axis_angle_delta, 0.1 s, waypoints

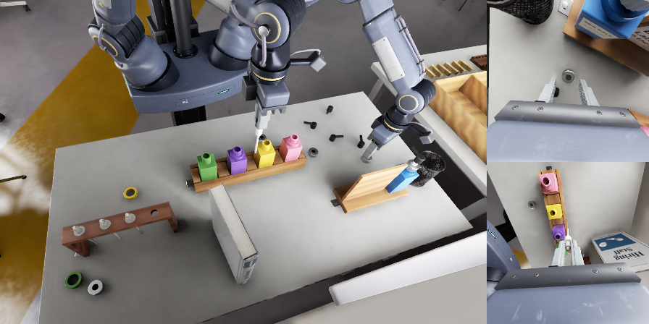R 496 13 272, 0 -1 -100, 98 -20 0, 11. L 578 402 53, 0 0 -100, 18 -98 0, 45. Base. Camera 826 -215 693, -48 28 -83, 44 90 5

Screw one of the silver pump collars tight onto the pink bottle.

right position: -0.2 3.2 0.0; rotation: 0.82 0.56 0.09 0.4; gripper: 0.7
left position: 0.0 -0.2 0.1; rotation: -0.23 -0.25 -0.94 0.5
base: 0.0 0.0 0.0
